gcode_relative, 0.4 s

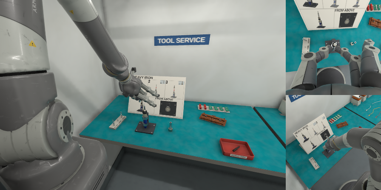R 562 -62 242, 56 -13 -82, -15 -99 6, 4, tips 0 -14 175, 30 102 174, 0 12 178, -30 98 176. Base. Camera -97 -284 590, 87 26 -43, 26 -96 -5

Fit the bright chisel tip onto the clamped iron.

G91 G1 X-6.1 Y-10.8 Z1.3 A0.0 B0.0 C0.0 S0.0
